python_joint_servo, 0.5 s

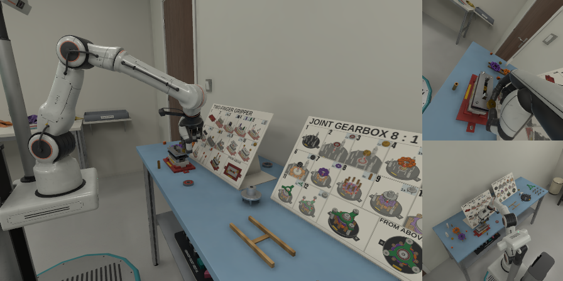R joints 26 18 98 13 90 -142, 558 -97 74, 2 3 -100, 27 96 3, 7, tips 19 44 155, 28 82 156, 9 63 99, -14 59 88, -31 58 79. Torso joints 417. Base. Camera 232 -1001 387, 43 86 -26, 89 -45 -1
arm.servo_j([0.462, 0.321, 1.716, 0.228, 1.566, -2.478])
arm.gripper.move(0.007)
arm.move_thumb(0.019, 0.044, 0.155)
arm.move_index(0.028, 0.082, 0.156)
arm.move_middle(0.009, 0.063, 0.099)
arm.move_ring(-0.014, 0.059, 0.088)
arm.move_little(-0.031, 0.058, 0.079)
torso.move(0.417)
base.move(0.000, 0.000, 0.000)

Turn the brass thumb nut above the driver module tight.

arm.servo_j([0.464, 0.319, 1.721, 0.230, 1.563, -2.480])
arm.gripper.move(0.015)
arm.move_thumb(0.023, 0.039, 0.154)
arm.move_index(0.027, 0.088, 0.156)
